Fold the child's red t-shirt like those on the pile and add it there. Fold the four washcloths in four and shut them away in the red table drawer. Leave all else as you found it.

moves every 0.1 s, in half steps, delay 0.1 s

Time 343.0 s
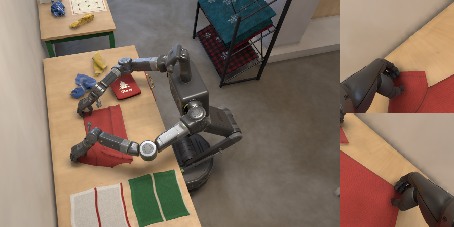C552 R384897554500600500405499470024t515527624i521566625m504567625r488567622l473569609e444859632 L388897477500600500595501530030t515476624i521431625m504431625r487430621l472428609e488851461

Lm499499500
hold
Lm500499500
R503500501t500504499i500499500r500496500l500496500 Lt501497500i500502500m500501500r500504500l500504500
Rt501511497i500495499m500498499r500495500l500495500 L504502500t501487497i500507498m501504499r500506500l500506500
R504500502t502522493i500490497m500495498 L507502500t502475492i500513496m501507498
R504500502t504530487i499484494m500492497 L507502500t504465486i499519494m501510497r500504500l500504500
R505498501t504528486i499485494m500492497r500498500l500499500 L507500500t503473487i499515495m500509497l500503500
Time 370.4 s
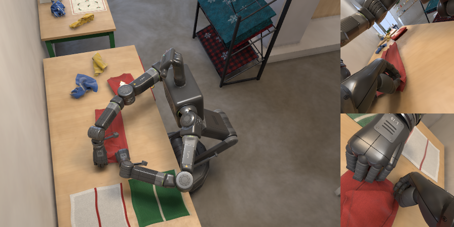C552 R423897471493596528521529407000t517547620i522559624m504556623r487557622l472559609e452841550 L453897475492596528525529408000t515453620i520441624m504444623r487443622l472442610e535857422

Rt502520490i498483494r500498500l500498500
Rt502519491r500498500 Lt503482491i500516494r500502500l500502500
Rt502521489i498482493m500495498 Lm500506498
Rl500499500 Lt503483492i500515494m500505498r500502500
Rt503525486i498480492m500494498r500499500 Lt504476487i498519492m500507497l500501500
Rt503526484i498479491m500493497 Lt504474485i498520491m500508497
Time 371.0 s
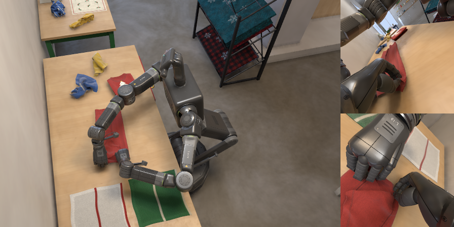C552 R423897472493596528521529407000t517546621i522559625m504556623r487554622l472556610e452840550 L453897475492596528525529408000t516453621i522442625m504445624r487447622l472445610e535857422

Rt503527484 Li499521491
Ri496479491l500499500 Lt505474485r500501500l500501500
Rt504524486r500499500 Lt505473484m501508496
Rm501491496 Li502522491
Ri492488495r500499500l501499500 Lr501501500l501501500
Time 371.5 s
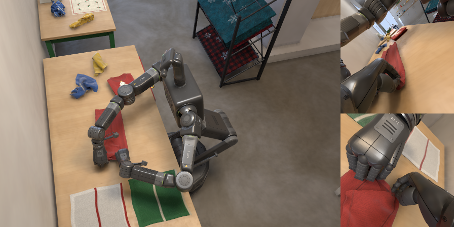C552 R423897472493596528521529407000t515553618i528551623m504557624r487553622l472555610e452841550 L453897475492596528525529408000t514452621i517442625m503446624r487448622l472446610e535857422

Rt505520488i493489495r500499500
Rm501489495l500499500 Li499522490m501508496r500501500
Ri496486493r500499500l500499500 Lr500501500l500501500
R502498503 L502496503
R500492504499500498500 L500492504497500499500t504474485
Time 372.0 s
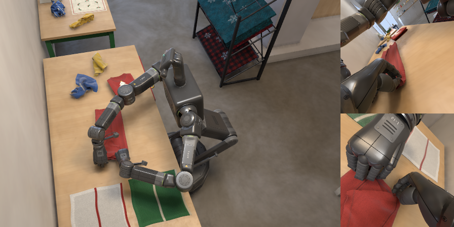C552 R423897472493596528521529407000t514555618i525546622m504559625r487552622l472554610e452841550 L453897475492596528525529408000t516451620i521443626m503447624r488449622l473448610e535857422

R500486507497500499500i495494497m500488495 L500484507496500498500
R497476511495500499500 L498476513495500499500
R497468515492500498500t504512492i497493496r500499500l500499500 L497470515492500498500
R498464517492500498500i499490495e471484538 L497466518492500498500
R499464519492500498500t506511493 L497464518492500498500
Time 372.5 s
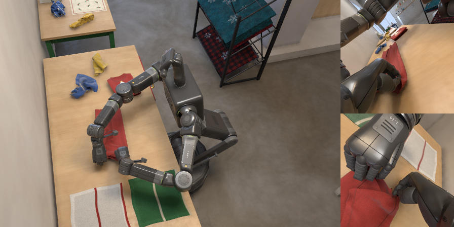C552 R423894473494597525521526406000t513562614i521546622m503554623r487551622l472553610e448840554 L453894477493597525526526407000t516450621i521442626m503447624r488450622l473448610e533855421

R498466517492500498500i497492496 L497464518492500498500t504475484
R498468517492500498500i499491495 L496466516492500498500
R497472515492500498500m502493497 L496472514492500498500
R498478513i497494497 L499480510i499523490
R500486507497502499500 L501488506497500499500
